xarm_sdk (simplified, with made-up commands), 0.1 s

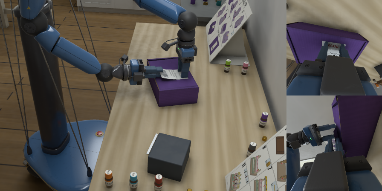R 467 -75 100, 89 45 -8, -7 -4 -100, 12. L 557 -32 93, 0 0 -100, 45 -89 0, 40. Base. Camera 716 -1265 851, -21 79 -58, 96 27 2
right.set_servo_cartesian([466.5, -75.3, 100.4, -94.8, -0.1, -63.1])
right.set_gripper_position(111)
left.set_servo_cartesian([556.8, -31.8, 92.7, -180.0, -0.3, 26.5])
left.set_gripper_position(358)
base.move(0.0, 0.0, 0.0)

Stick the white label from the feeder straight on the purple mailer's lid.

right.set_servo_cartesian([467.3, -76.1, 100.1, -94.8, 0.0, -63.0])
left.set_servo_cartesian([556.8, -31.8, 88.7, -179.9, -0.1, 26.5])
left.set_gripper_position(359)
base.move(0.1, 0.0, 0.0)
